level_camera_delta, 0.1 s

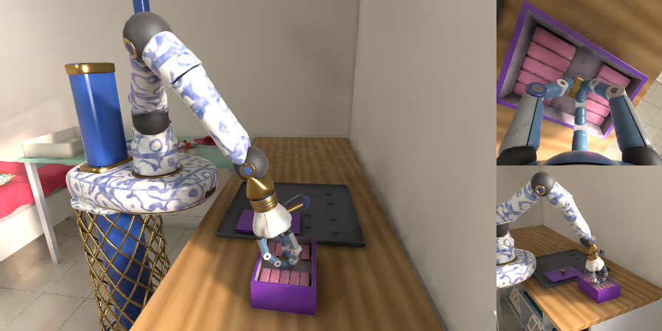R 73 445 604, 30 95 -2, -21 5 -98, 6, tips 0 -18 146, 8 5 144, -4 5 145. Base. Camera 509, -1 32 95, 100 4 0

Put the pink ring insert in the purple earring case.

R500500500500500500494t500511495i491494495m509491493
